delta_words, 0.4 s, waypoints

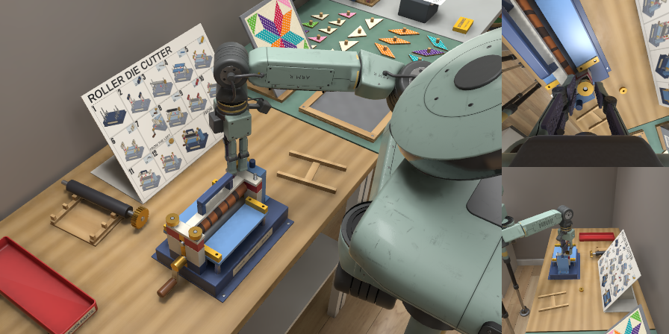R -34 841 920, 0 100 0, -41 0 91, 33. Base. Camera 1022, 0 68 73, 100 -1 0

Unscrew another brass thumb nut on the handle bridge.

R right 0 tipaway 0 close 12 B500500500
